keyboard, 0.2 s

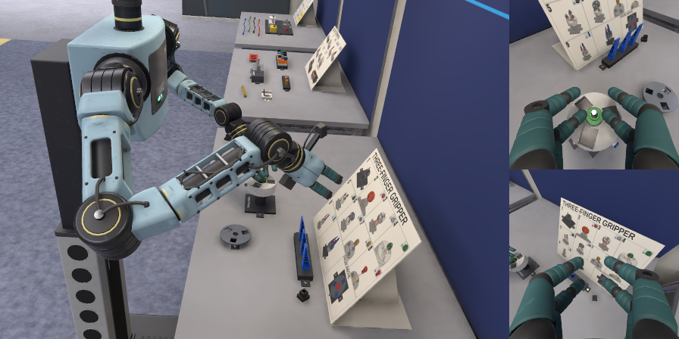R 180 498 821, 62 64 46, 60 0 -80, 27, tips 19 -22 131, 19 22 131, -19 21 131, -19 -22 131. L 74 711 1212, 57 65 -51, -68 2 -73, 37, tips 19 27 131, 19 -26 131, -19 -18 130, -19 19 131. Base. Camera 837, 3 50 87, 100 -6 0

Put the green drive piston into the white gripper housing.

L> f3 w1
